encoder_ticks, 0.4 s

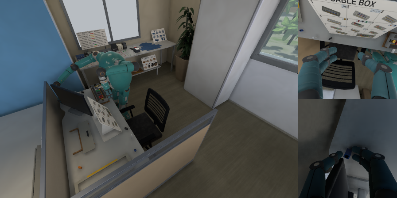R joints 72 44 -74 47 -78 55 -6, 632 -259 774, 20 28 -94, -93 -25 -27, 22, tips 0 -20 146, 12 19 147, -12 19 147. L joints 128 107 -108 99 -71 97 -83, 369 485 1117, 1 0 -100, -16 -99 0, 51, tips 0 35 146, 12 -33 147, -12 -34 146. Torso joints 479. Base. Camera 743 1334 1815, -54 -52 -66, -67 74 -3
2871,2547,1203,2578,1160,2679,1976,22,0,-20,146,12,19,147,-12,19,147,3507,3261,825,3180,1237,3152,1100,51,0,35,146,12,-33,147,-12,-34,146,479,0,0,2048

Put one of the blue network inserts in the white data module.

2871,2548,1203,2580,1160,2677,1975,7,0,-12,146,12,11,147,-12,11,147,3508,3261,825,3180,1237,3152,1100,51,0,35,146,12,-34,147,-12,-34,147,479,0,0,2048
